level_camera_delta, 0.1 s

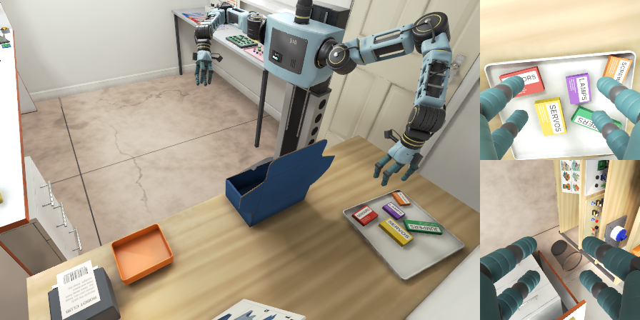R -139 561 1178, 2 82 -57, 39 -53 -75, 40, tips 19 -28 131, 19 28 131, -19 27 131, -19 -28 131. L 523 589 622, 0 100 1, 95 0 32, 65, tips 19 41 131, 19 -40 132, -19 -40 131, -19 40 131. Base. Camera 1513, 4 66 75, 100 -5 0

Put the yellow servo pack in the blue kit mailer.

R500500498500500500501t500500500i500500500m500500500r500500500 L516534420499487500503t500501500i500498500m500498500r500502500
